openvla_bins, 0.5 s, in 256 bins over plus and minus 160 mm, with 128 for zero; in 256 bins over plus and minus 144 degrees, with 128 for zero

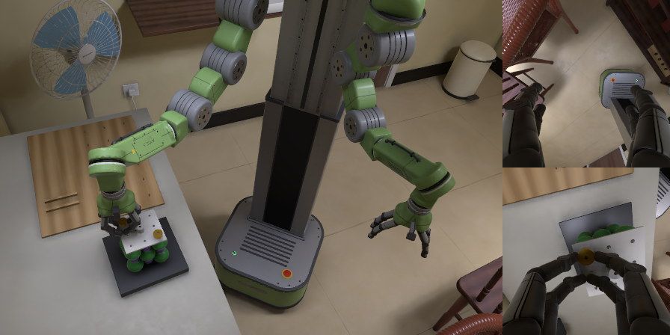R -349 160 1189, -8 67 74, 97 -12 21, 19, tips 18 -17 146, 18 18 146, -18 7 142, -18 -7 142. L 413 200 1226, -8 67 74, -93 -32 19, 126, tips 18 74 147, 18 -74 147, -18 -74 147, -18 74 147. Base. Camera 1993, 8 -67 -74

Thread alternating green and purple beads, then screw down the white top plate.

117 126 129 125 154 156 9 128 128 128 128 127 128 128 127 128 128 129 128 128 128 128 128 128 128 255 128 128 128 128 128 128 128 128 128 128 128 128 128 128 128
